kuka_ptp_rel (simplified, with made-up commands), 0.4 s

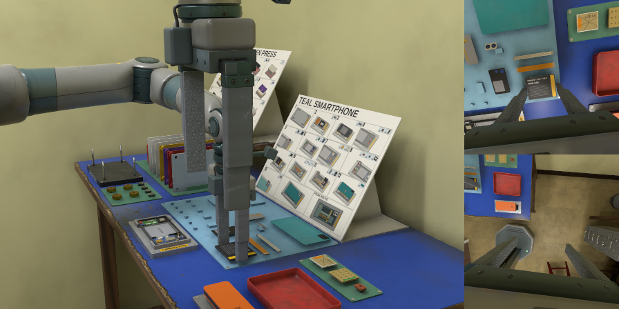R joints -11 124 35 127 -51 86 -131, 389 -350 1118, 0 0 -100, 0 -100 0, 128. L joints 91 27 -100 106 88 -80 83, 567 87 823, 0 0 -100, 8 -100 0, 78. Torso joints 625. Base. Camera 219 -871 1285, 33 91 -25, 94 -35 -2

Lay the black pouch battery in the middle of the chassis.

L: PTP_REL {A1 0.00, A2 -0.15, A3 0.01, A4 -0.23, A5 0.19, A6 -0.18, A7 -0.11}
L: GRIP(73.4)
